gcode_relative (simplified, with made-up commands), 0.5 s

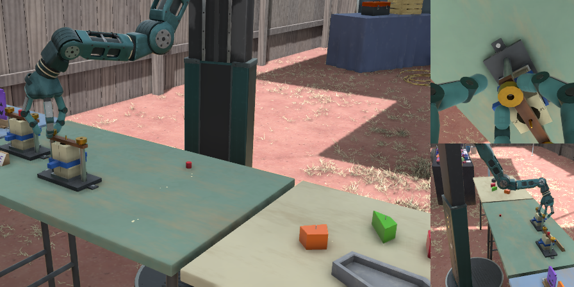R 469 -290 131, 0 0 -100, -26 97 0, 37, tips 0 -27 152, 24 14 153, -23 13 152. Base. Camera 1579 561 555, -90 -30 -32, -33 94 2

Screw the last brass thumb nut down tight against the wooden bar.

G91 G1 X-5.1 Y2.9 Z0.3 A0.0 B0.0 C0.0 S36.7
M100 (base) 0.1 0.0 0.0
